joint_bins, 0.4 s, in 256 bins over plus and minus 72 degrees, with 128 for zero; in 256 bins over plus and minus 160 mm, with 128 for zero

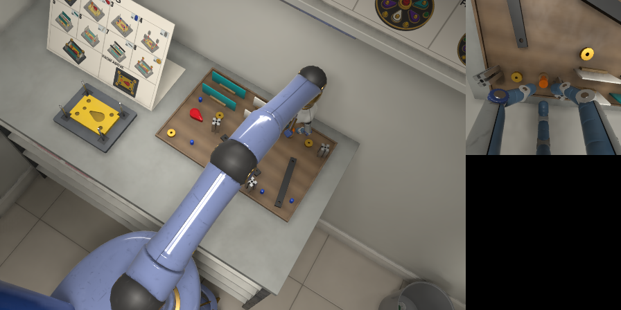R joints 5 62 -3 46 3 68 -73, 706 -65 935, 6 -1 -100, 41 91 2, 28, tips 0 -22 146, 19 11 147, -19 11 147. Torso joints 564. Base. Camera 46 -154 2079, 38 15 -91, 52 -85 7

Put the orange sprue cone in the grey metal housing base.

128 129 128 128 128 127 128 51 128 128 128 128 128 128 128 128 128 128 128 128 128
